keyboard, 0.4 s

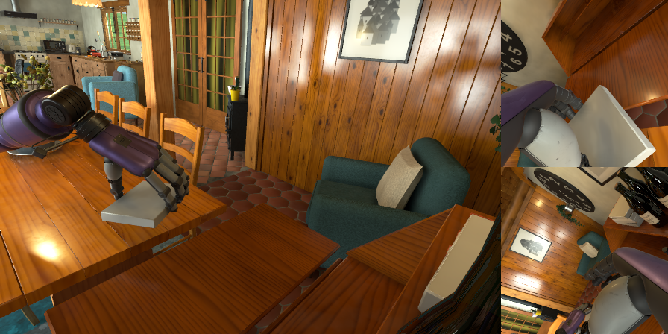R -337 26 166, -25 -1 97, 93 28 24, 168, tips 26 -19 216, 37 182 218, 7 183 219, -22 184 213, -49 181 180. L -302 457 783, 9 95 31, -98 2 21, 166, tips 31 13 218, 43 -180 216, 5 -180 216, -22 -194 207, -49 -191 173. Camera 1329, 2 39 92, 100 -6 0

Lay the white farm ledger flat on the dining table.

L> a84 f20 w23 q8 x15
